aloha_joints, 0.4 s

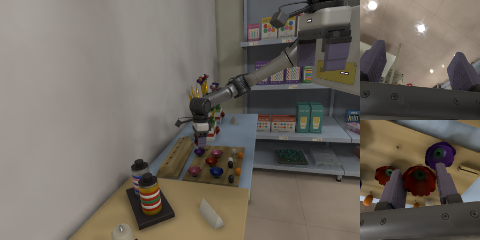R joints 57 25 -71 80 57 -87 41, 581 -137 102, 6 -1 -100, 15 -99 2, 46. L joints 112 73 -83 130 113 -106 61, 342 327 466, 0 0 -100, 0 -100 0, 94. Torso joints 403. Base. Camera 644 832 525, 2 -95 -30, -100 1 -9
[1.951, 1.277, -1.456, 2.276, 1.978, -1.854, 1.065, 1.00, 0.995, 0.439, -1.232, 1.396, 0.996, -1.511, 0.723, 0.49, 0.403, 0.000, 0.000, 0.000]

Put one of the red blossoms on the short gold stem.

[1.949, 1.277, -1.457, 2.278, 1.976, -1.852, 1.066, 1.00, 0.942, 0.762, -1.198, 1.850, 0.965, -1.549, 0.882, 0.46, 0.405, 0.000, 0.000, 0.000]
